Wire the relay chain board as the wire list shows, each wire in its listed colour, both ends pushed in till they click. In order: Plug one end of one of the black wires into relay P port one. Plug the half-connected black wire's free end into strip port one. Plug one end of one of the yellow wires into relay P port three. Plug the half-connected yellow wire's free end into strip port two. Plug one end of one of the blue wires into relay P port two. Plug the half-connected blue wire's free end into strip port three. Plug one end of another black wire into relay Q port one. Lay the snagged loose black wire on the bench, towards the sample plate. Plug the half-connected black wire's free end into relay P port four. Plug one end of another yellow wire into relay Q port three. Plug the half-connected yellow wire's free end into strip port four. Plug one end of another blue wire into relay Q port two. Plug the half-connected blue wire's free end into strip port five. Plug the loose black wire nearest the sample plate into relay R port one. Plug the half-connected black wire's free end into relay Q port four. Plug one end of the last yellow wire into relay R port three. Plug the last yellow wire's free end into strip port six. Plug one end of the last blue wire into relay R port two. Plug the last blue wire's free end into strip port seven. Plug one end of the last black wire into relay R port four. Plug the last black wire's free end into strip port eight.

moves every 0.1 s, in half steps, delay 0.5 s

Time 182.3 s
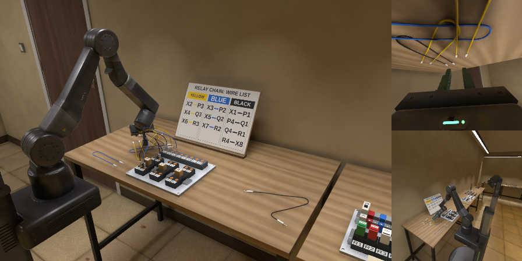C523 R416653607472560575406500465026e406529541

R497520504
R498510501
R499504498
hold
hold
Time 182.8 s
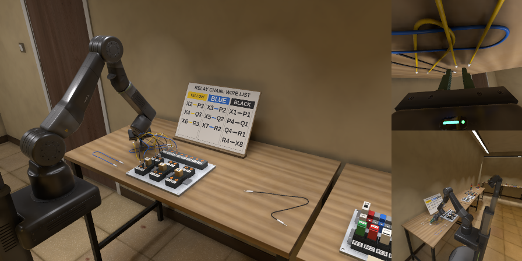C523 R413664615478562575404500471018e407537550

hold
hold
hold
hold
R499500498500500500482
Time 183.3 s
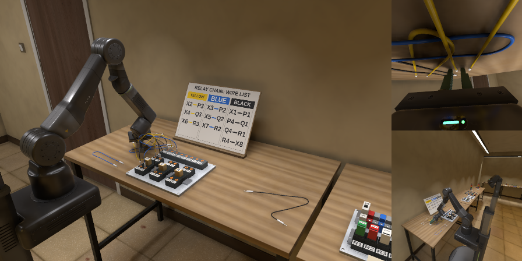C523 R413665615478562575404500472018e408538551

hold
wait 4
R499498498
R499490498
R499480498
R499468498
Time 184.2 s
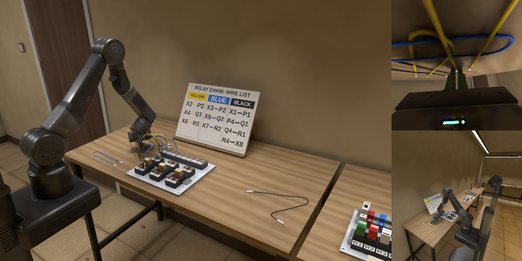C523 R413665615478562575404500472005e408538551

R499468498
R498480501
R498494501
hold
R499498498
R499488498
